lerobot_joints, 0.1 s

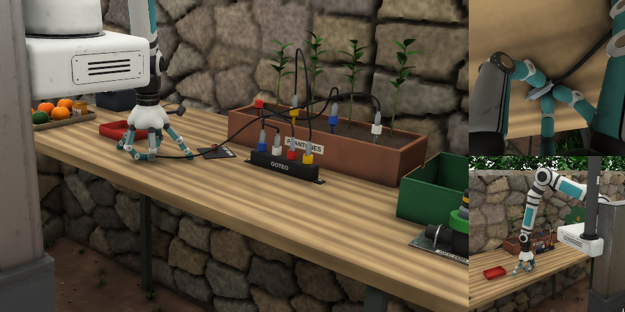R joints -39 57 107 -3 15 -168, 424 288 2, 1 -1 -100, -87 -49 0, 18, tips 0 -17 132, 101 -37 138, 9 13 132, -10 16 132, -107 -34 135. Torso joints 870. Base. Camera -331 -832 476, 65 69 -33, 73 -68 4
{"j1.pos": -38.6, "j2.pos": 57.5, "j3.pos": 107.4, "j4.pos": -2.5, "j5.pos": 14.9, "j6.pos": -168.1, "grip.pos": 11, "thumb_x.pos": 0.0, "thumb_y.pos": -16.6, "thumb_z.pos": 132.0, "index_x.pos": 100.6, "index_y.pos": -37.1, "index_z.pos": 137.7, "middle_x.pos": 8.9, "middle_y.pos": 13.2, "middle_z.pos": 132.1, "ring_x.pos": -9.9, "ring_y.pos": 15.8, "ring_z.pos": 132.1, "little_x.pos": -107.0, "little_y.pos": -34.0, "little_z.pos": 134.7, "t1.pos": 870.2, "forward.pos": 0.0, "left.pos": 0.0, "turn_left.pos": 0.0}

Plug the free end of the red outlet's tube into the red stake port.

{"j1.pos": -38.5, "j2.pos": 57.8, "j3.pos": 107.1, "j4.pos": -1.6, "j5.pos": 15.1, "j6.pos": -169.0, "grip.pos": 13, "thumb_x.pos": 0.0, "thumb_y.pos": -18.2, "thumb_z.pos": 132.0, "index_x.pos": 99.4, "index_y.pos": -35.1, "index_z.pos": 139.2, "middle_x.pos": 10.7, "middle_y.pos": 15.4, "middle_z.pos": 132.1, "ring_x.pos": -10.4, "ring_y.pos": 16.7, "ring_z.pos": 132.2, "little_x.pos": -105.3, "little_y.pos": -34.0, "little_z.pos": 136.2, "t1.pos": 870.1, "forward.pos": 0.0, "left.pos": 0.0, "turn_left.pos": 0.0}
